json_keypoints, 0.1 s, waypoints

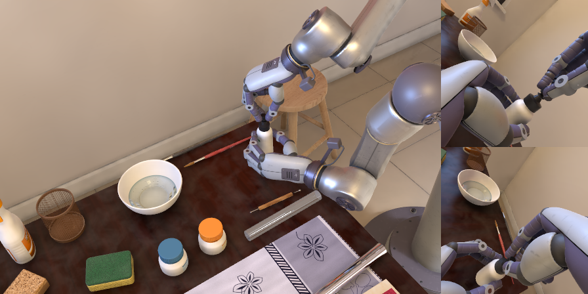R 588 180 173, -1 -3 -100, 99 -13 -1, 4, tips 18 41 137, 23 63 138, 6 59 137, -11 30 82. L 589 181 104, 40 -91 -10, -92 -40 0, 29, tips 17 -26 136, 24 -72 138, 5 -72 138, -14 -71 133. Camera 531 990 901, 14 -69 -71, -99 -12 -7
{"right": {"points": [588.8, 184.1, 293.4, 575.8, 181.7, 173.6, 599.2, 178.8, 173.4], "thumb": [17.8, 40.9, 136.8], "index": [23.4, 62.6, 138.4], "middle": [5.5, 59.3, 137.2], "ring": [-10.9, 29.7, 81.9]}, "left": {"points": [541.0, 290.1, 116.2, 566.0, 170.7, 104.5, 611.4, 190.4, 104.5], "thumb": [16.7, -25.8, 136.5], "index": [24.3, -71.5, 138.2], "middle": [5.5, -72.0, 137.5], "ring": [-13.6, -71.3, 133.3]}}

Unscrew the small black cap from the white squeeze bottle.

{"right": {"points": [588.3, 183.1, 293.8, 577.7, 176.5, 174.0, 596.2, 184.1, 173.6], "thumb": [17.4, 53.8, 131.8], "index": [22.4, 53.6, 135.4], "middle": [5.5, 56.0, 135.8], "ring": [-10.9, 28.3, 75.1]}, "left": {"points": [540.3, 290.1, 116.7, 571.8, 173.5, 105.0, 604.0, 187.5, 105.0], "thumb": [18.0, -58.0, 125.4], "index": [23.3, -52.7, 131.9], "middle": [5.5, -64.2, 134.7], "ring": [-13.7, -63.9, 130.8]}}
